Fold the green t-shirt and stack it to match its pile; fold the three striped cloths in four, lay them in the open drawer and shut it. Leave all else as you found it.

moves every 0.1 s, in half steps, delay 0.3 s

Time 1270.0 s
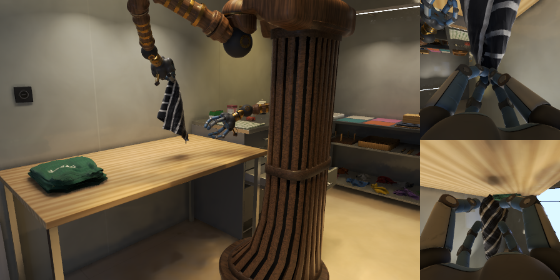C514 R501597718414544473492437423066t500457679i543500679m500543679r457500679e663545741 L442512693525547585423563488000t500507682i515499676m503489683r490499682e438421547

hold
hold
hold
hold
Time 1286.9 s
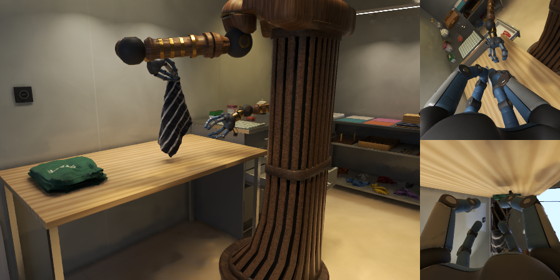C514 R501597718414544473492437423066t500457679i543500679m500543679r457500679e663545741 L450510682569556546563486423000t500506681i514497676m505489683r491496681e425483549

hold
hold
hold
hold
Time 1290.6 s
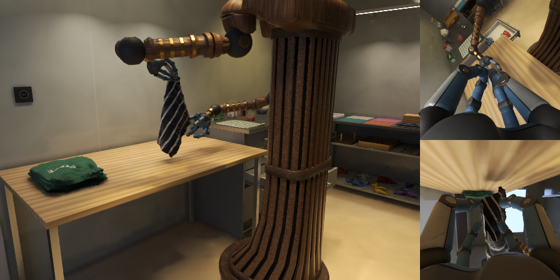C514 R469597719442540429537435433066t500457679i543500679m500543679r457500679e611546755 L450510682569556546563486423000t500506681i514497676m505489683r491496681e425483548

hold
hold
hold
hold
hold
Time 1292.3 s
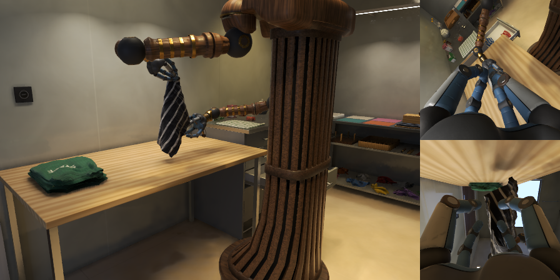C514 R459594712430529435533433434058t500461678i538500678m500539678r462500678e610554747 L450510682569556546563486423000t500506681i514497676m505489683r491496681e425483548

hold
R504498501
hold
hold
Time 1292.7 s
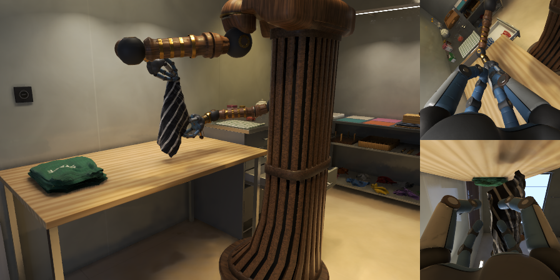C514 R455593710426524438532431435059t500460679i539500679m500539679r461500679e610558743 L450510682569556546563486423000t500506681i514497676m505489683r491496681e425483548

hold
R504496498
hold
R504498501
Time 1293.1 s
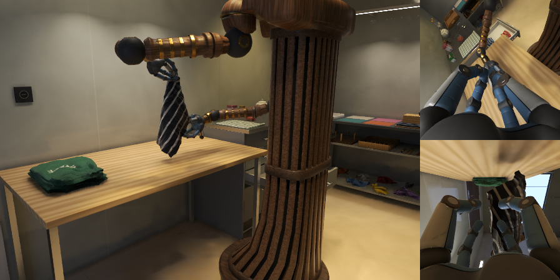C514 R455593710425524438532431435060t500460679i539500679m500539679r461500679e610558743 L450510682569556546563486423000t500506681i514497676m505489683r491496681e425483548

hold
hold
hold
hold
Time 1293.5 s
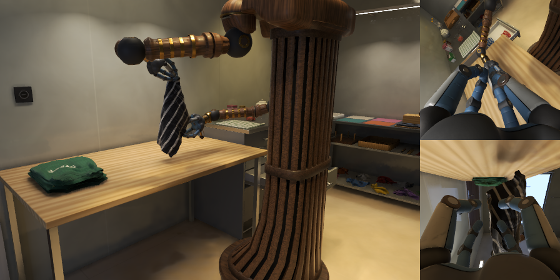C514 R455593710425524438532432435060t500460679i539500679m500539679r461500679e610558743 L450510682569556546563486423000t500506681i514497676m505489683r491496681e425483548

hold
R493500493
R480500486t500501500
R477500484
R477500484
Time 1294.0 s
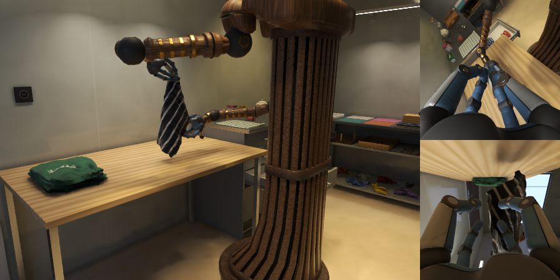C514 R455593710425524438532432435060t500460679i539500679m500539679r461500679e610558743 L450510682569556546563486423000t500506681i514497676m505489683r491496681e425483548

R479500485
R479500485t500502500i498500500m500498500r502500500e473496500
R483502486t500504499i496500499m500495499r504500499
R486502485t500503500i498500500m500497500r502500500
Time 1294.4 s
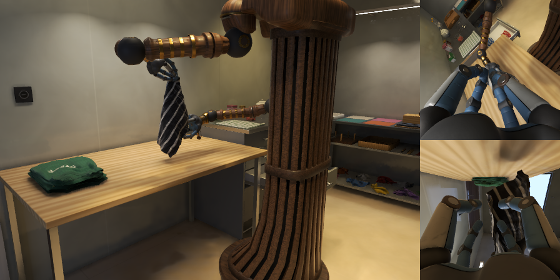C514 R450593706426524438532431435059t500461679i539500679m500539679r461500679e605558742 L450510682569556546563486423000t500506681i514497676m505489683r491496681e425483548

R486500485t500503499i496500499m500496499r504500499
R488500486t500508497i489500496m500488495r511500496
R488502486t500502500i497500500m500498500r503500500
R488502486t500505498i493500497m500492497r507500497
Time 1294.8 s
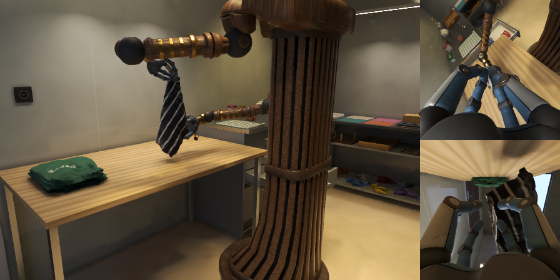C514 R445594703426524438532431435053t500464679i537500678m500536679r463500678e600558741 L450510682569556546563486423000t500506681i514497676m505489683r491496681e425483548

R493500493t500497502i504500503m500504503r496500503
Rt500502499i497500499m500497499r503500499
Rt500507497i490500496m500490496r510500496
Rt500498501i502500501m500504501r498500501
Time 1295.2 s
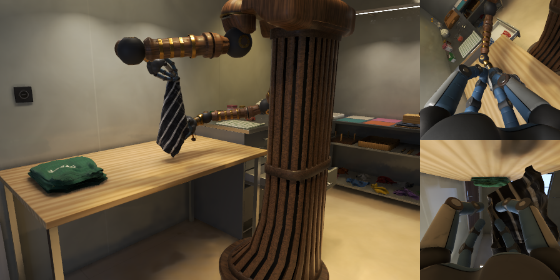C514 R441595700426524438532431435042t500468678i531500677m500530677r469500677e597559740 L450510682569556546563486423000t500506681i514497676m505489683r491496681e425483548

hold
Rm500509504
hold
hold
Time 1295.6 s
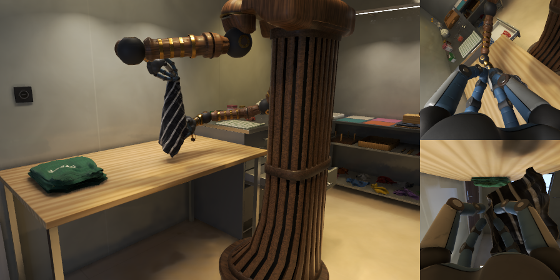C514 R441595700426524438532432435032t500472676i525500675m500525675r475500675e596559740 L450510682569556546563486423000t500506681i514497676m505489683r491496681e425483548

hold
hold
hold
hold
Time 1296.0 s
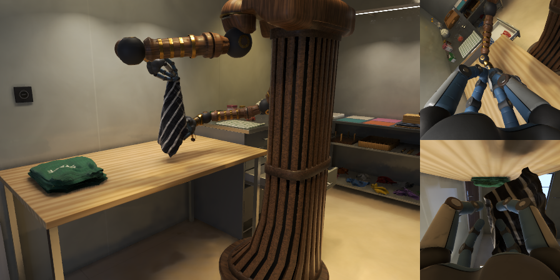C514 R441595700425524438532432435048t500466679i533500678m500534679r467500678e596559740 L450510682569556546563486423000t500506681i514497676m505489683r491496681e425483548

Rt500504500i497500500m500496500r503500500
Rt500505500i496500500m500495500r504500500
Rt500505500m500494500
Rt500505500i496500500m500495500r504500500
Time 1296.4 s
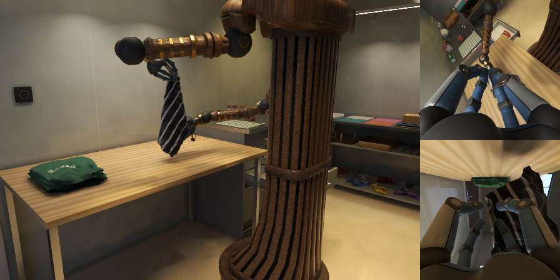C514 R441595700425524438532431435048t500466679i533500678m500534679r467500678e596559740 L450510682569556546563486423000t500506681i514497676m505489683r491496681e425483548

Ri496500500r504500500
Rt500504498i494500498m500493497r506500498
Rt500501500i500500501m500499500r500500501
Rt500502499i497500499m500496498r503500499
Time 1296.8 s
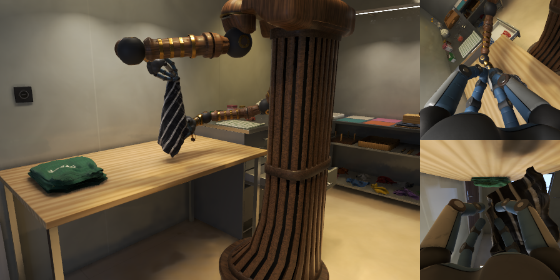C514 R441595700425524438532432435037t500472679i529500679m500528679r471500679e596559740 L450510682569556546563486423000t500506681i514497676m505489683r491496681e425483548

Rt500508497i489500495m500489495r511500495
Rt500502500i498500500m500498500r502500500
Rt500502502i498500502m500499502r502500502
Rt500500502m500502503
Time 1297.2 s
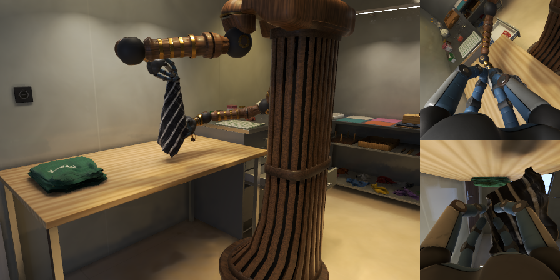C514 R441595700425524438532432435030t500475678i526500678m500524678r474500678e596559740 L450510682569556546563486423000t500506681i514497676m505489683r491496681e425483548

Rt500503501i498500501m500498502r502500501
Rt500504498i495500497m500496498r505500497
Rt500515492i478500488m500479488r522500488
Rt500501500i498500500m500499500r502500500
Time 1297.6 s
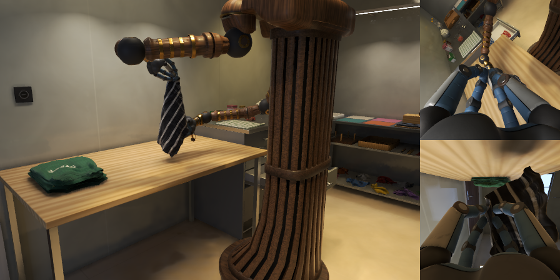C514 R441595700425524438532432435022t500479679i522500679m500521678r478500679e596559740 L450510682569556546563486423000t500506681i514497676m505489683r491496681e425483548

Rt500504498i493500497m500492496r507500497
Rt500511493i483500489m499482489r516501490
Rt500522486i470500478m499469477r530501478
Rt500524483i466499473m499465472r533502473
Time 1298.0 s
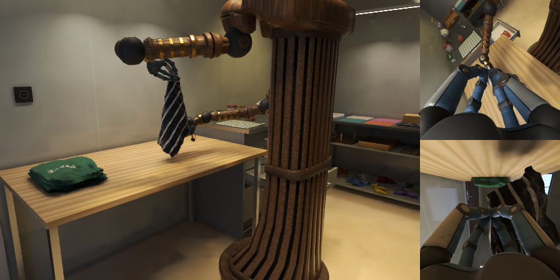C514 R441595700425524438532432435006t500486676i513500675m501512675r487499675e596559740 L450510682569556546563486423000t500506681i514497676m505489683r491496681e425483548

Rt500523483i467499473
Rt500523483i467499473r532502473
hold
hold
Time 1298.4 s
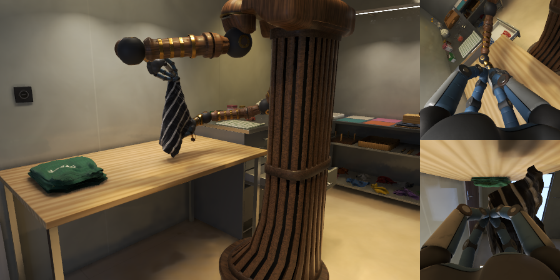C514 R441595700425524438532432435002t500489675i511501674m502510674r489498674e596559740 L450510682569556546563486423000t500506681i514497676m505489683r491496681e425483548

hold
hold
hold
hold
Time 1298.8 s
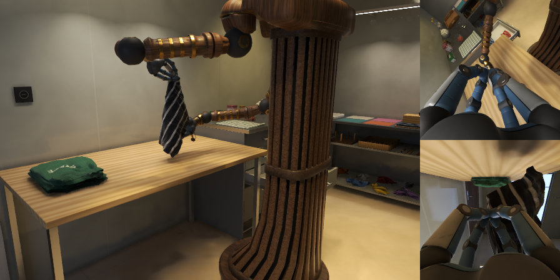C514 R441595700426524438532432435001t500489675i511501674m501510674r490498674e596559740 L450510682569556546563486423000t500506681i514497676m505489683r491496681e425483548

hold
hold
hold
hold
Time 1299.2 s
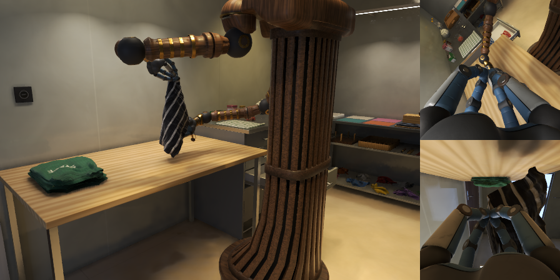C514 R441595700426524438532432435001t500489675i511501674m501510674r490498674e596559740 L450510682569556546563486423000t500506681i514497676m505489683r491496681e425483548

hold
hold
hold
hold
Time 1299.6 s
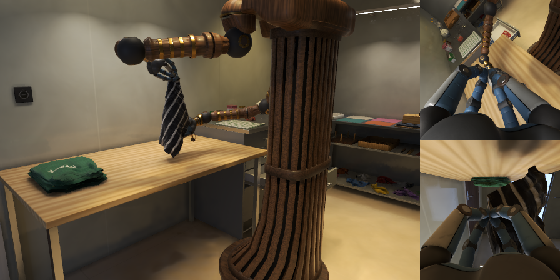C514 R441595700426524438532432435001t500489675i511501674m501510674r490498674e596559740 L450510682569556546563486423000t500506681i514497676m505489683r491496681e425483548

hold
hold
hold
hold
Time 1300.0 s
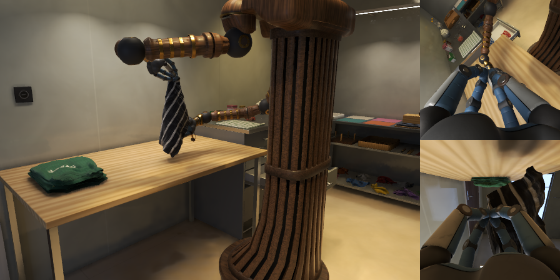C514 R441595700426524438532432435001t500489675i511501674m501510674r490498674e596559740 L450510682569556546563486423000t500506681i514497676m505489683r491496681e425483548

hold
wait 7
Le500530510
Le502554518
Le502556521
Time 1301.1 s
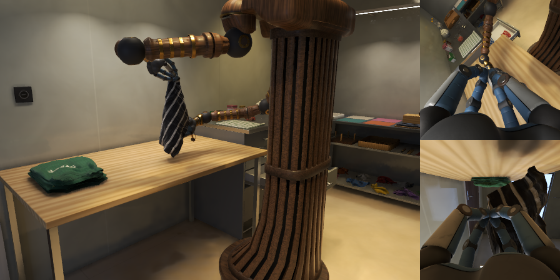C514 R441595700426524438532432435001t500489675i511501674m501510674r490498674e596559740 L450510682569556546563486423000t500506681i514497676m505489683r491496681e425483548

Le504554522
Le505554523
Le506552526
Le506550526
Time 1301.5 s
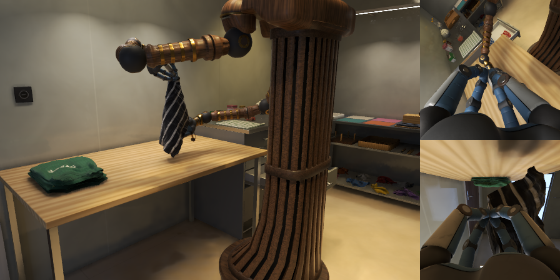C514 R441595700426524438532432435001t500489675i511501674m501510674r490498674e596559740 L450510682569556546563486424000t500506681i514497676m505489683r491496681e426492550

Le506550529
R504496501 L503498500498500499500e509548526
R509494501502504497500 L498502496492490494500e509530509
R515492503506506495500e513480526 L494504491487480491500
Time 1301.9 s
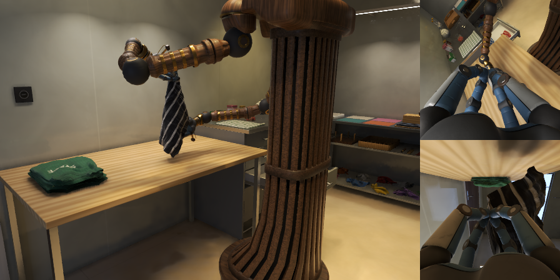C514 R441595700426524438532431435001t500489675i511501674m501510674r490498674e596559740 L450510682569556546563486423000t500506681i514497676m505489683r491496681e427504554

R518490506508506496500r532502474e514476532 L495504487485476490500
R518490506506506495500e514476529 L495504487484476488500
R517490504506506495500e509474529 L492504487484476488500
R517490507505506496500e510470531 L492506487484476488500
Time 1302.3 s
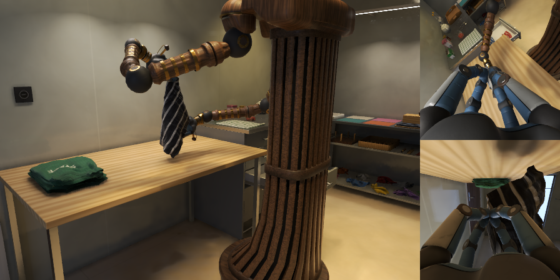C514 R442594700425527440529432432001t500489675i511501674m501510674r490498674e599557743 L448511681567556549568479430000t500506681i514497676m505489683r491496681e430511554

R517490507506506495500e507466535 L492506487484476488500
R517492507506506495500e503462537 L492504487484478488500
R517492504506506495500e499456539 L491504489484476488500
R517490504506506495500e497450539 L494506488484476488500
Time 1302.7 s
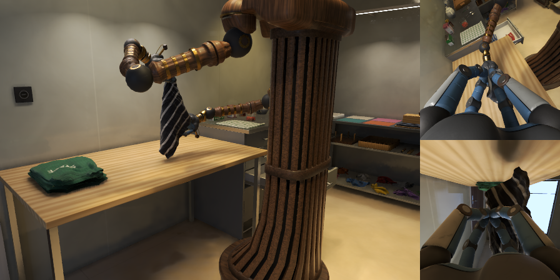C514 R445593702423533446523435428001t500489675i511501674m501510674r490498674e602550750 L446512679563556554577465447000t500506682i514497676m505489683r491497681e432509547

R517490504506506495500e490440542 L494504488485476490500
R518492506506506495500 L492504487485476490500
R518492506506506495500 L492504487484476488500
R518490503506506495500e498468520 L494504488484476488500
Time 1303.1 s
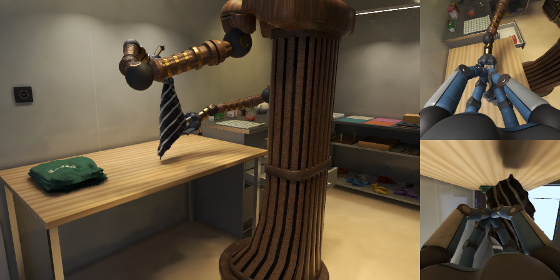C514 R449592703422539451517437424001t500489675i511501674m501510674r490498673e603540759 L443514676558557558581452467000t500506682i514497676m505488683r491497681e433507541

R517490500506506495500m499466472e516506499 L494504488484476488500
R518490503506506495500 L494504488484476488500r548503457
R517488504508506496500 L494504488486476488500
R514488505508504496500 L494508488488474486500
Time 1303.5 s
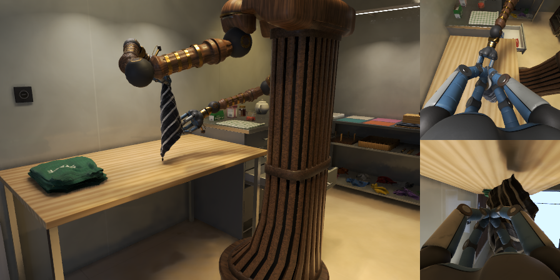C514 R452590705421544457510441420001t500489675i511501674m501510674r490498673e603529767 L440516674552560561580441489000t500506682i514497676m505488683r491497681e435504535

R514490505506504495500 L494508488489474485500
R514490505506504495500 L494508488489474485500
R514490505509504494500 L493508490488474486500e506478482
R514488505509504494500 L495508489486474485500e505474479
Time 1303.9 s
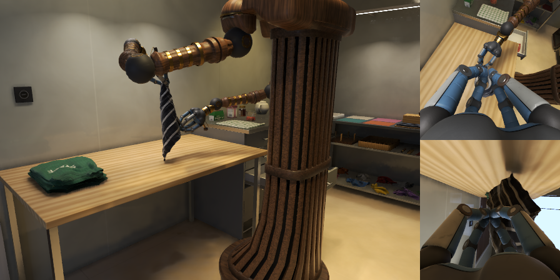C514 R455588706421549463505445416001t500489675i511501674m501510674r490498673e609536763 L438517671546562564574433511000t500506682i514497675m505488683r491497681e437500530

R515488506508504496500 L495508489486474485500
R515488506508504496500 L494506488488474486500
R515488503507504493500 L495506489489474485500
R513488502507504493500 L495508489489474485500
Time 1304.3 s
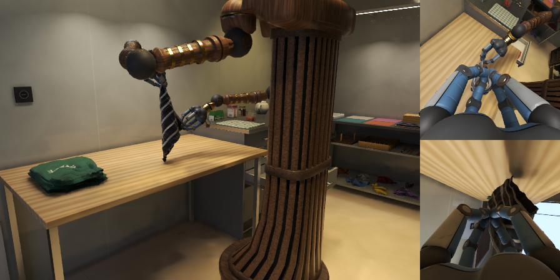C514 R457587707423555468500450413001t500489675i511501674m501510674r490498673e611538761 L436520669540563567561427532000t500506682i514497675m505488683r491497681e439496524

R514488505508504496500 L493508490488474486500
R515490506508504496500 L494508488488474486500
R514490505506504495500 L495506489488474486500
R514488505507504493500 L495506489488474486500
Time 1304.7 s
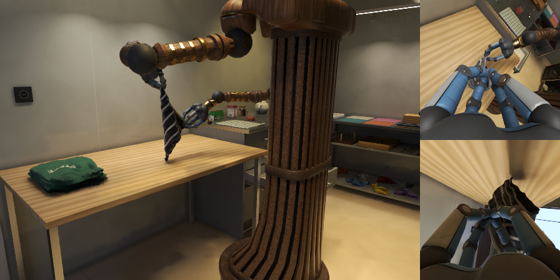C514 R460584709424560474495455411001t500489674i511501674m501510674r490498673e612539761 L434522666534564568544425549000t500506682i513497675m504488683r491497681e441492520

R515488503509504494500 L495508489488474486500i464503471
R515488503508504496500 L494508491489474485500
R514486505509502494500 L495510489492474484500
R513482502509500494500 L497512490492472484500
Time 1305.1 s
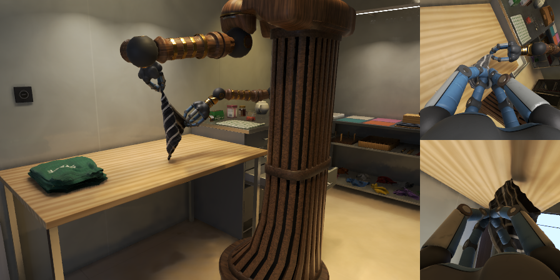C514 R463582710426565480490461408001t500489674i511501674m501510674r490498673e613538761 L431524664528568568524426563000t500506682i513497675m504488683r491497681e442485516

R512482501507500493500 L497514490492472484500
R512482504507500493500 L496514492493472485500
R512482504509500494500 L496514492493470485500
R513482502509500494500 L497514490493470485500
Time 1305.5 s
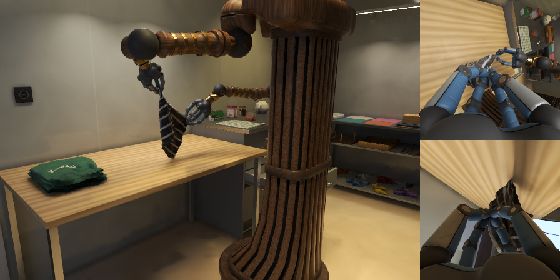C514 R466580711429569486488468406001t500489674i511501674m501510674r490498673e611536763 L429527662522570568500430571000t500506682i513497675m504488684r491497681e444480513

R513482502510500493500 L497512490493472485500
R513482502509500491500 L497514490492472487500
R512482501507500493500 L496514492493472485500
R512482501509500494500 L496514492493472485500
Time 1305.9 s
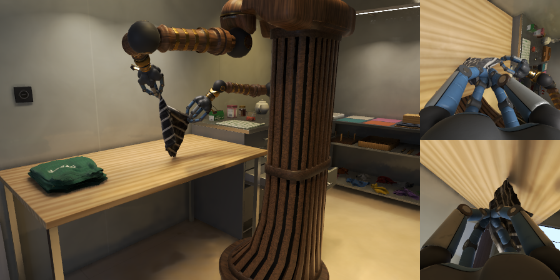C514 R468576712433573490486474404001t500489674i511501674m502510674r490499673e609532765 L427531660515571569476435572000t500506682i513497675m504488684r491497681e446475511

R513484502509500494500 L496514492493470485500
R515482503509500494500 L497514490492470484500
R513482502507500493500 L497512493492472484500
R512482501507500493500 L497514493493472485500e492462514
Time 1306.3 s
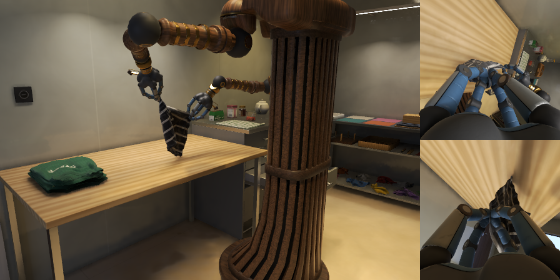C514 R470572712437577495485482403001t500489674i511501674m502510674r490499673e605527768 L425535658509573568453443567000t500506682i513497675m504488684r491497681e446468510

R510482500509498494500 L497516493495472487500e494448515
R508482499509496494500 L499516494496474488500e494454515
R508480499509494494500 L502516497497474490500e493470517
R508478499508494496500 L502516497497474490500e492478514
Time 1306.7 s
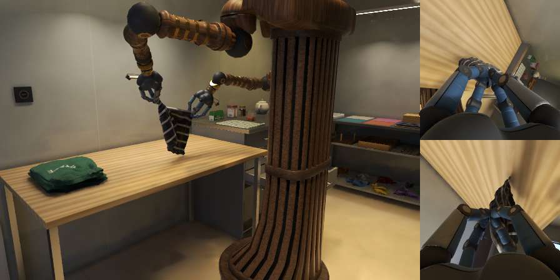C514 R473569713441581500484489402001t500489674i511501674m502510674r490499673e601521770 L424538656503576565432454557000t500506682i513497675m504488684r491497681e446460512

R510480497508496496500 L502516497496474488500e490486517
R508480496509496494500 L501516496496472488500
R508480496509496494500 L500518497498472489500
R508480499508494496500 L500518497498474489500
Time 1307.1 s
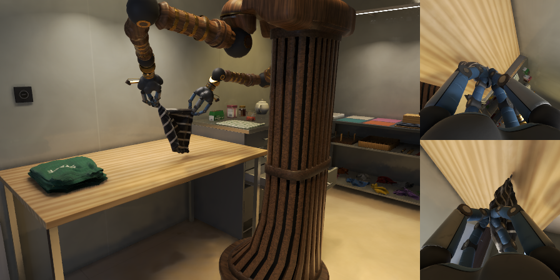C514 R474565713444583503488496401001t500490674i511501674m502510674r490499673e597516772 L423543655497577563418462543000t500506682i513497675m504488684r491497681e445452515

R508480499508494496500 L501518496496474488500
R508480499508496496500 L502516497496472488500
R508480496508496496500 L501516498498472489500
R510480497508494496500 L501516498498474489500
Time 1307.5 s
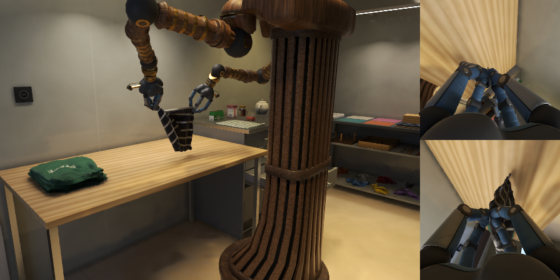C514 R475561712447585507492503400001t500490674i511501674m502510674r490499673e593510774 L422547655492579561408471525000t500506682i513497675m504488684r491497681e444453516

R510480497509494494500 L501516496495474489500
R508482499506496495500 L502516497495476489500e489524509
R504488501504498498500 L501508498499484494500e492514511
Le495502507
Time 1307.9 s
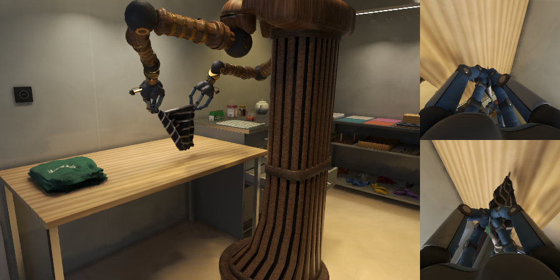C514 R477557712450586510496509401001t500490674i511501674m502510674r490499673e589504775 L421552654487581557402480506000t500506682i513497675m505488684r491497681e443459516

hold
hold
hold
R503498500
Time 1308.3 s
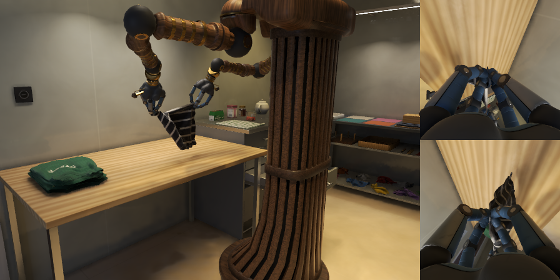C514 R477554712451587512498513401001t500490674i511501674m502510674r490499673e587501775 L421554653484583554401485494000t500506682i513497675m505488684r491497681e442462517

L504500501
hold
hold
hold
